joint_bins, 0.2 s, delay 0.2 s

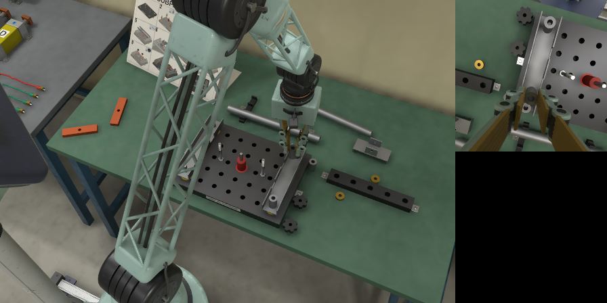R joints 32 26 124 -3 30 -18, 538 -327 162, -1 -3 -100, 20 98 -3, 24. Torso joints 92. Base. Camera -335 -282 1368, 57 10 -82, 12 -99 -4

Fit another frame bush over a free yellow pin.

112 128 127 128 128 144 20 128 128 128 128
